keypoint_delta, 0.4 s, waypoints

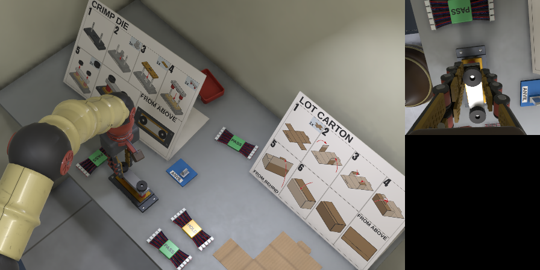R -122 1617 866, 0 100 0, 76 0 65, 27. Base. Camera 2489, 5 86 51, 100 -6 0

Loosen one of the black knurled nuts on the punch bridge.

R501500499537499493462500504 B500500500
